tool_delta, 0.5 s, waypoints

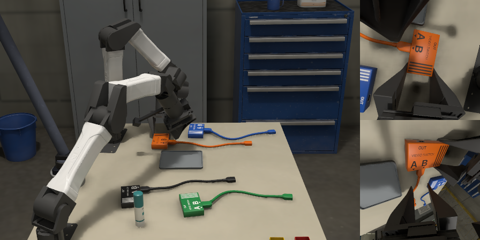R -34 698 1477, 35 83 44, -29 -35 89, 36. L -82 740 1544, -4 90 -43, -100 -1 6, 55. Camera 756, -1 40 92, 100 2 0

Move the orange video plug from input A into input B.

R494501490491498465500 L477529488492500517490
